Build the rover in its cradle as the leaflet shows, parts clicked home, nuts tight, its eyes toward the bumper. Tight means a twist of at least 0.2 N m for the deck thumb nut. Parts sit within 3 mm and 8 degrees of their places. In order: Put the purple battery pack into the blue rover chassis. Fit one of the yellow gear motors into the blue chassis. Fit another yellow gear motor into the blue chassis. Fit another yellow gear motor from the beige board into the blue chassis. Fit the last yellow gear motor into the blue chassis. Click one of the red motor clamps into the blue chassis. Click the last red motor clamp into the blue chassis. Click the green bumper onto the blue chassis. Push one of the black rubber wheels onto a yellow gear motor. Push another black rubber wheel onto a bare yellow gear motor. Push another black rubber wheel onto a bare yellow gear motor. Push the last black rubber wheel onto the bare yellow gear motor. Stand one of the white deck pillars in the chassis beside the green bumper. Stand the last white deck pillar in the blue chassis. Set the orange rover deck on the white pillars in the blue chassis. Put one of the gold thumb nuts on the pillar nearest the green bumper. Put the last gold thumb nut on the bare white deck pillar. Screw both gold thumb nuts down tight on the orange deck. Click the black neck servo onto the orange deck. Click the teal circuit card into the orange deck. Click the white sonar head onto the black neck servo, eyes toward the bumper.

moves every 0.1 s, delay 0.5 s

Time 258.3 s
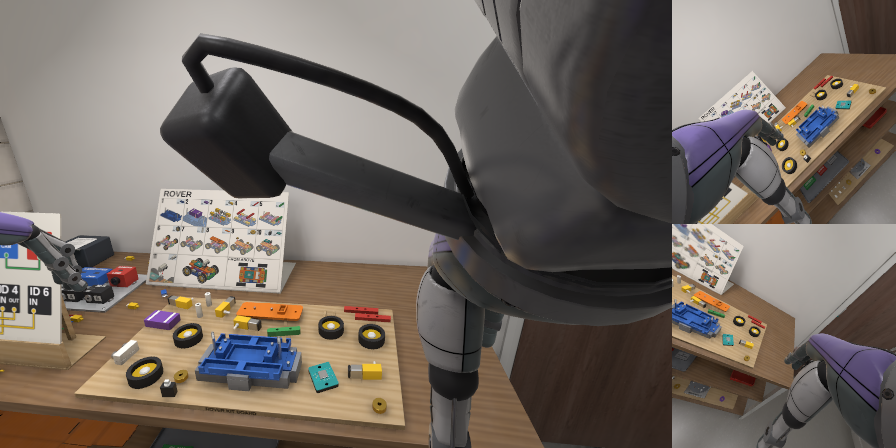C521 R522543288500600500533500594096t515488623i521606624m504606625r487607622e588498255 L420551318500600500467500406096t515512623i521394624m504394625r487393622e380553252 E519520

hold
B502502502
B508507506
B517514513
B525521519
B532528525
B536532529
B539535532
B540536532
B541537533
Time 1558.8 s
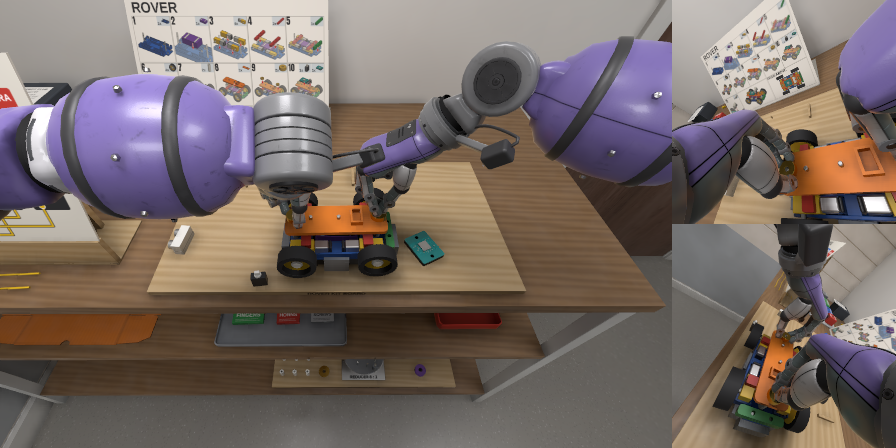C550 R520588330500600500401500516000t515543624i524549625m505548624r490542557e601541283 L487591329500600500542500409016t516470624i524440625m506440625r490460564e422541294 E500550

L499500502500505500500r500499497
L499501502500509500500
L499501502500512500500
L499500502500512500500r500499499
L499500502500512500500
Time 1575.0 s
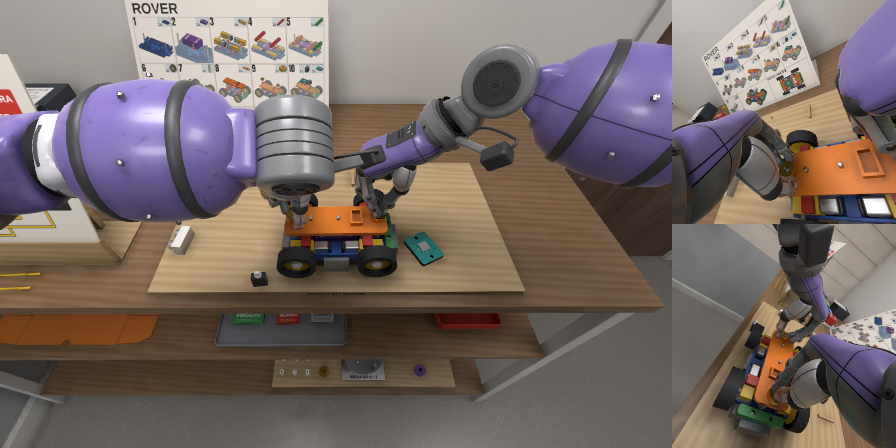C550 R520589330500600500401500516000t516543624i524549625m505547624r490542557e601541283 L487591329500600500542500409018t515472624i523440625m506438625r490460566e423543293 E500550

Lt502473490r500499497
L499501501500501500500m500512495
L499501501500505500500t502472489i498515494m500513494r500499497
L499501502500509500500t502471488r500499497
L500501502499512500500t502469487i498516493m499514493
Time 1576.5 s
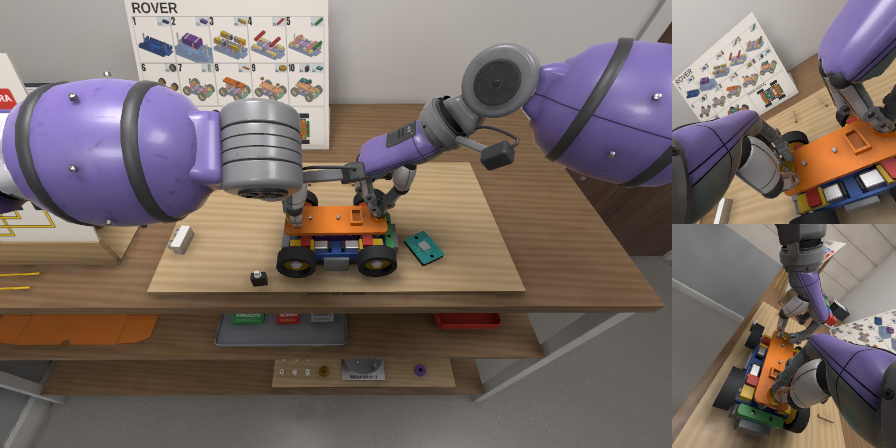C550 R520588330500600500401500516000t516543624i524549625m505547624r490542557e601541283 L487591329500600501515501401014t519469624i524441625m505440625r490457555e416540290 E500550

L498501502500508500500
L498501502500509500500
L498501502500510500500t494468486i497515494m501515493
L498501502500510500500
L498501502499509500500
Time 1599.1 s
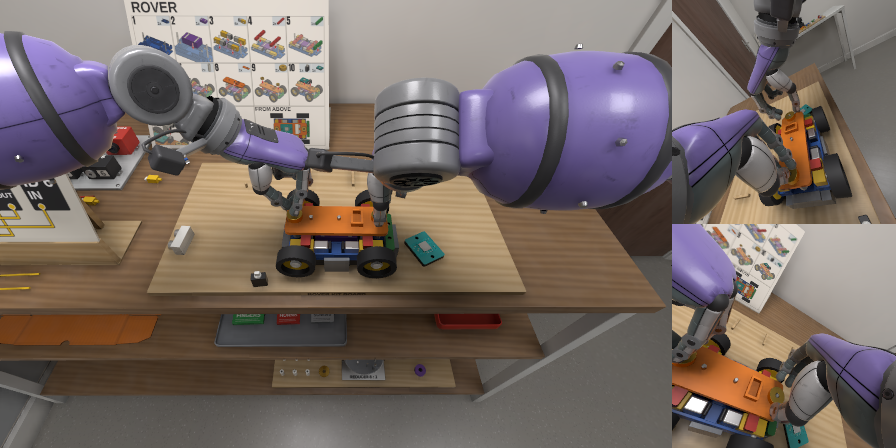C551 R520587329500600500515500599030t515524624i524569626m506569626r490540566e591534291 L486584327507600498404506471000t510459620i523452625m501450627r490458558e401536279 E500550

R510497499500481500500 L495502493500520501500t501516503i501486501m500488501r500500504
R510499500500481500500 L495504493500520501500t502507502m502494499
R511501500500480501500 L495506493500519501500t503501501i500496500m502498499e508502506
R511503500500480501500 L495507493501519501500m502499499e508501506
R511504500500481500500 L495507493501520501500t502499501m502500499e509502507
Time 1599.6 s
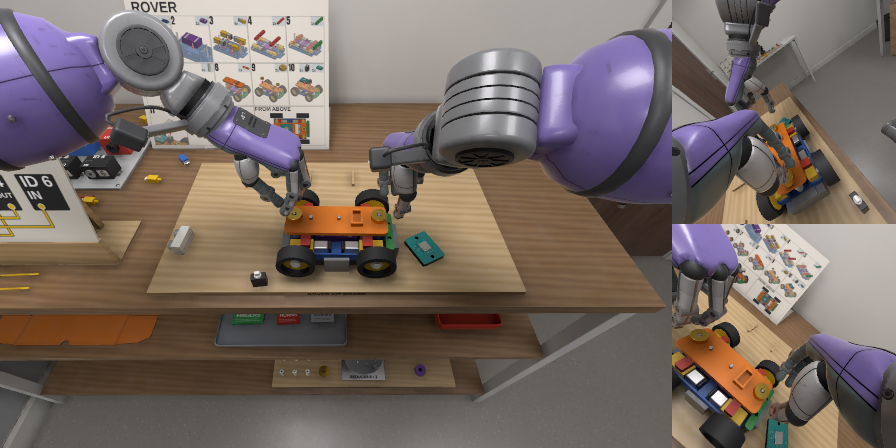C551 R526582329500600500477500597030t515524624i524569626m506569626r490540566e604530282 L483582324506600497401506508010t509466621i523442625m500440628r490460564e403537281 E500550

R511506499500481500500 L494508493500520501500t502500501e509503507
R511505499500481500500 L495506493500519500500m502500500e509502507
R511505499500480500500 L495506494500519500500m502500500
R511505500500480500500 L495507493500519501500t501499500
R511505500500481500500 L495507493500519501500
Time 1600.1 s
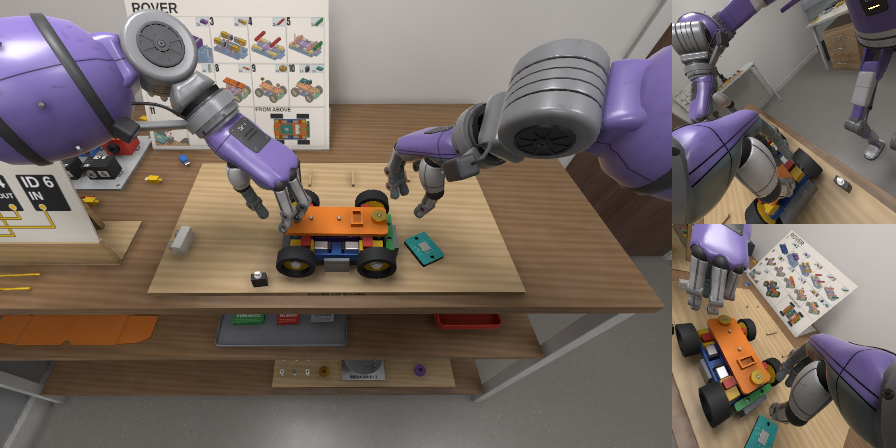C550 R531583329500600500445500583030t515524624i524569626m506569626r490540566e612531274 L481585320503600497410504543023t512473623i524435625m503434626r490459566e407539284 E500550

R511505500500481500500 L495506493501520501500
R511505499500480500500 L495506493501520501500t501499500m501500499
R511505499500480500500 L495506493500519501500
R511506499500480500500 L495507493500520501500t501500501e508499505
R510506500500480500500 L494507493501520501500e508499505
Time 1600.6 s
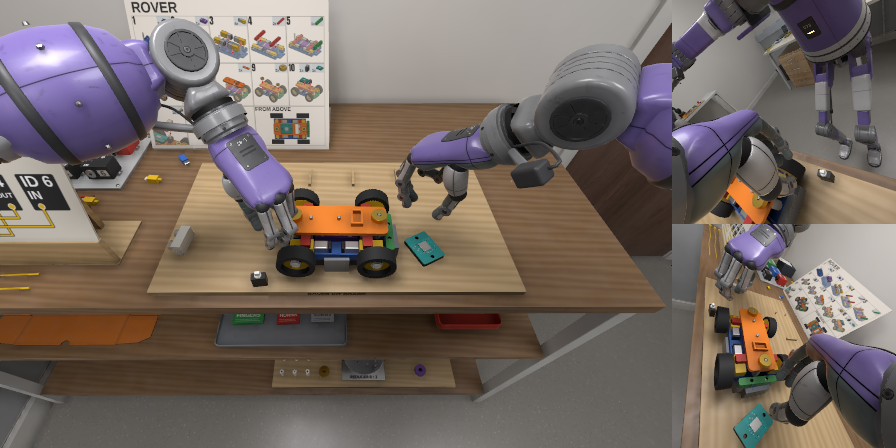C551 R537586328500600500420500559030t515524624i524569626m506569626r490540566e615532269 L478588316502600496430504571023t514472624i524435625m505435626r490459566e411540287 E500550

R510505500500480500500 L494506493501520501500e507499504
R510505500500480500500 L494506493500519501500e507500504
R511506499500481500500 L495507493500519501500
R511506499500480499500 L496513494500515500500
R510506500500481499500 L498520496500508500500
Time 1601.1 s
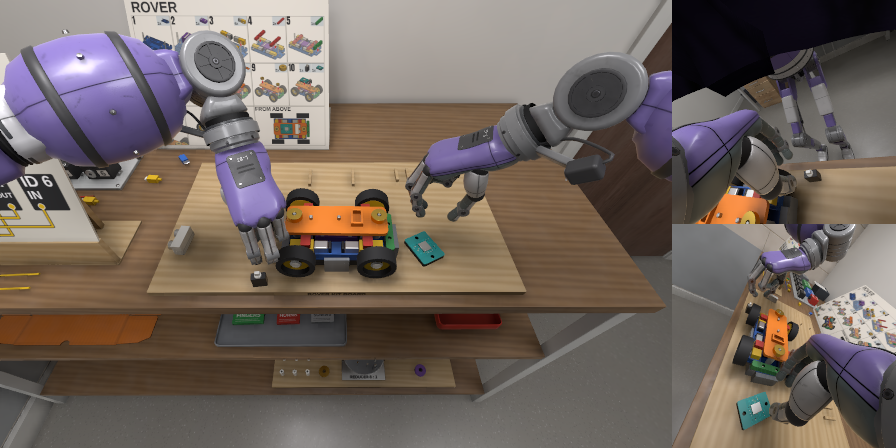C551 R542588328499600500405499531030t515524624i524569626m506569626r490540566e615534269 L475591313500600497456502590022t515472624i524435625m506435625r490459566e415541289 E500550

R509507500500481500500e492502510 L498519498
R510507500500481500500e491501511
R510506500500480500500 L500502500
R509507499500480500500
R508510499500484499500
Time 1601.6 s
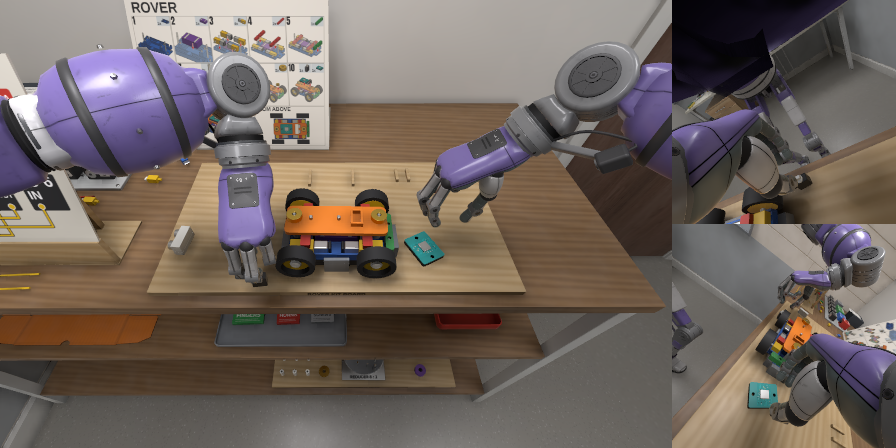C550 R548591328500600500400500492030t515524624i524569626m506569626r490540566e612537273 L473597309498600498487501599022t515472625i524435625m506435625r490459566e418543291 E500550

R506513500500489499500
R503512500500494500500
R501506500500497500500
hold
hold
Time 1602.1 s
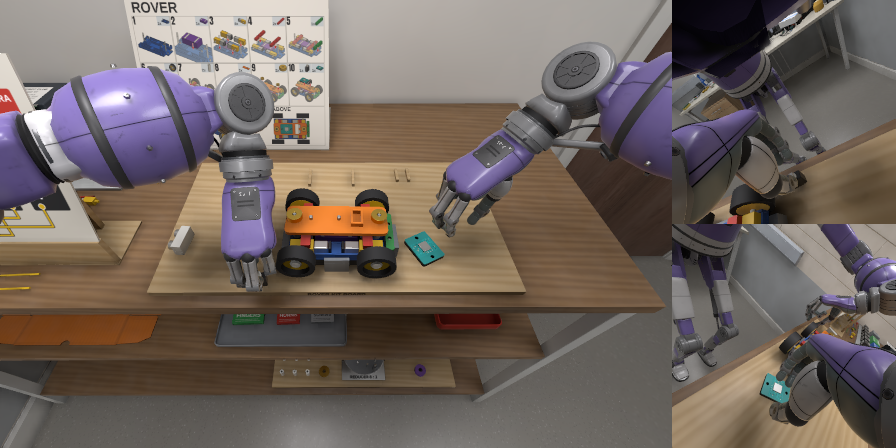C551 R553595327499600500409499460030t515524624i524569626m506569626r490540566e608539277 L473600309498600498487501599022t515472625i524435625m506435625r490459566e418544290 E500550

hold
hold
hold
L500500499
R500499500
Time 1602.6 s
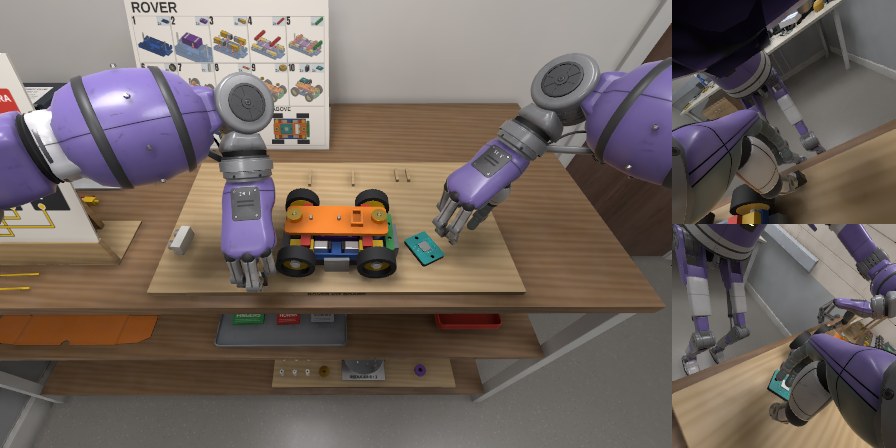C551 R554598327500600500411499454030t515524624i524569626m506569626r490540566e606541278 L473600309498600498487501599022t515472625i524435625m506435625r490459566e418544290 E500550

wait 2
L501501500
L501506502501498499500
L501512504502496498500t500496500i500503500m500502500
L500516503t500494500i500505500m500504500
L500515502t500494500i500505500
L500510500500499500500t500494500i500505500m500504501
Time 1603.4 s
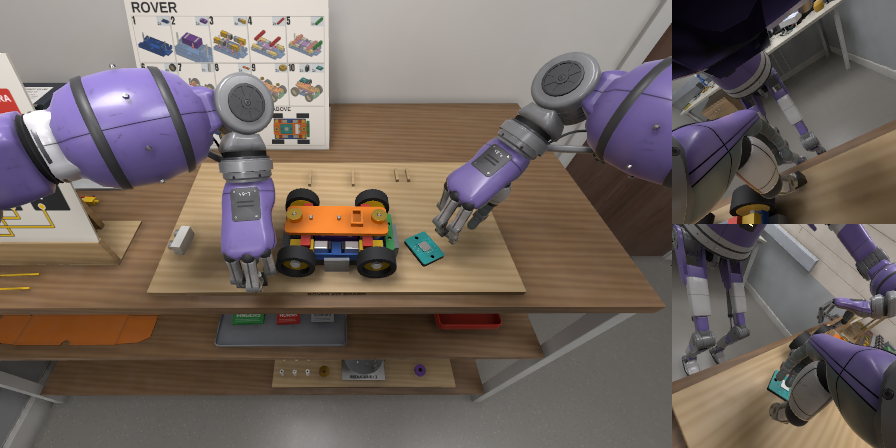C551 R554598327500600500411499454030t515524624i524569626m506569626r490540566e606540278 L473600309498600498487501599022t515472625i524435625m506435625r490459566e418544290 E500550

L500504500t500494500i500505500m500504500
Lt500494500i500505500m500505500
Lt501494498i499503499m500503499
Lt502482493i498508496m500508496r500500497
Lt504472487i497513494m499513493
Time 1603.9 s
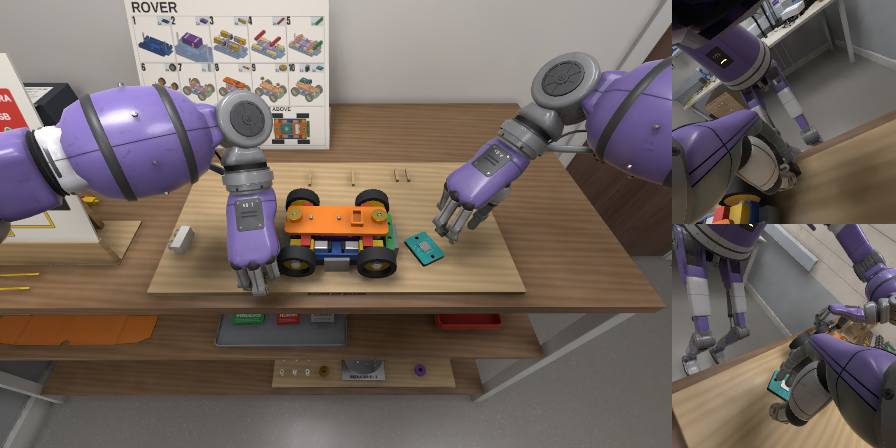C551 R554598327500600500411499454030t515524624i524569626m506569626r490540566e606540278 L473606310500600500483500599011t515466625i524440625m506439625r490459566e418547290 E500550

Lt504469485i497515494m499514493r500500497
Rt500497501i499505501m500496497 Li497516494m499514493r500500497
Rt500486502i497517502m499483486 Li497517493r500500497
Rt500473501i495528500m499475467
Rt501469498i494529497m500481461 Lt503471486r500500497
